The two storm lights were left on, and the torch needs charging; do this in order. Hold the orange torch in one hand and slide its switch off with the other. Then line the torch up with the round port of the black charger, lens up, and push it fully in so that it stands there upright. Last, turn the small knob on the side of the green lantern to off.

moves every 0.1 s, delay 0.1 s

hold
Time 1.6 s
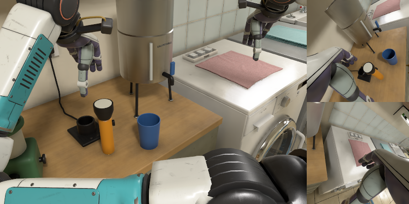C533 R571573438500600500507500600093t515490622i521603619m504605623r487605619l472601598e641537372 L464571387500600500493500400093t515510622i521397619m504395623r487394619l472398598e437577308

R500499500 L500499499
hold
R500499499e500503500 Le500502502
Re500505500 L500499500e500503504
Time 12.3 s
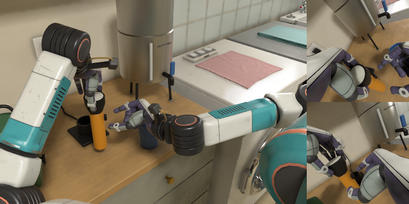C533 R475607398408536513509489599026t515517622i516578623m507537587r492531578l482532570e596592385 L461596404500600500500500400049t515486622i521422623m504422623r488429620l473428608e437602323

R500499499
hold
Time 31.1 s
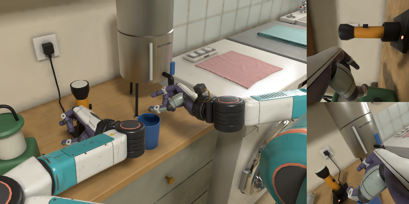C533 R501604414407536513509489599026t515517622i515578623m507537587r492531578l482532570e623591388 L439618398412548500526547415024t515482622i515423623m506463587r492469578l482468570e438590311

hold
hold
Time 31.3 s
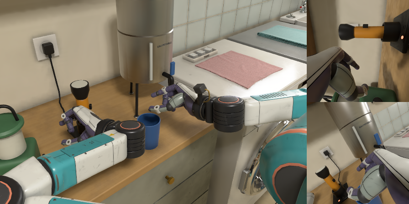C533 R501604414407536513509489599026t515517622i515578623m507537587r492531578l482532570e623591388 L439618398412548500526547415024t515482622i515423623m506463587r492469578l482468570e438590311

hold
hold
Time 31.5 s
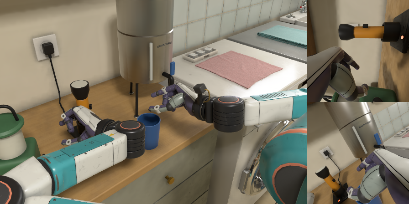C533 R501604414407536513509489599026t515517622i515578623m507537587r492531578l482532570e623591388 L439618398412548500526547415024t515482622i515423623m506463587r492469578l482468570e438590311

hold
hold
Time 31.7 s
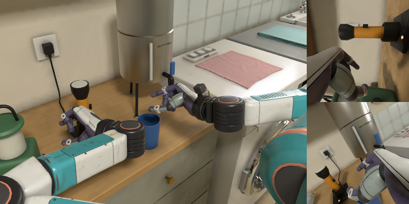C533 R501604414407536513509489599026t515517622i515578623m507537587r492531578l482532570e623591388 L439618398412548500526547415024t515482622i515423623m506463587r492469578l482468570e438590311

hold
hold
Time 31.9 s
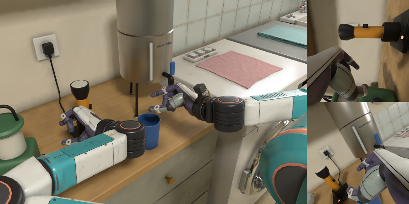C533 R501604414407536513509489599026t515517622i515578623m507537587r492531578l482532570e623591388 L439618398412548500526547415024t515482622i515423623m506463587r492469578l482468570e438590311

done
